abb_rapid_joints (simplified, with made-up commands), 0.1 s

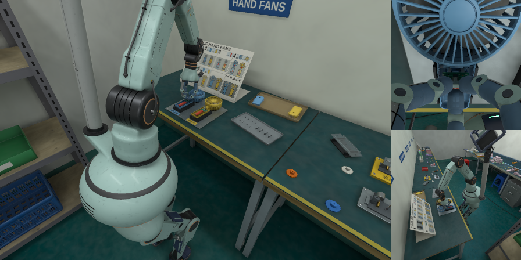R joints -24 26 106 1 54 141, 361 184 62, -25 -3 -97, -45 -88 14, 4, tips 0 -12 146, 10 6 146, -6 3 144. Torso joints 258. Base. Camera -263 -483 572, 56 54 -63, 70 -72 0
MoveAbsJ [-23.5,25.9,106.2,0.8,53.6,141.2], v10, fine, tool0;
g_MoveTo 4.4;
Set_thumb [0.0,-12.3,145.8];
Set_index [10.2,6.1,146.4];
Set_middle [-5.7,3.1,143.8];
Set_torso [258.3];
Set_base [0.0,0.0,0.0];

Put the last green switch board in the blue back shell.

MoveAbsJ [-23.5,26.5,106.6,0.7,52.6,141.2], v50, fine, tool0;
g_MoveTo 0.0;
Set_thumb [0.0,-8.4,144.0];
Set_index [6.6,0.9,144.1];
Set_middle [-6.1,3.5,143.5];
Set_base [0.0,0.1,0.0];
